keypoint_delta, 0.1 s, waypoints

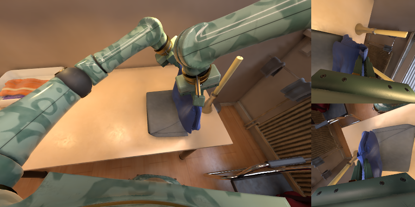R 151 315 247, 33 94 11, -93 34 -9, 8. L 117 315 439, 65 74 18, 74 -67 10, 8. Base. Head 5 55. Camera 551, 0 82 57, 100 0 0

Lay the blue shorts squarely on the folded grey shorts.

R501519501494503498502500499 L505520500497503500503497500 B500500500 E501499
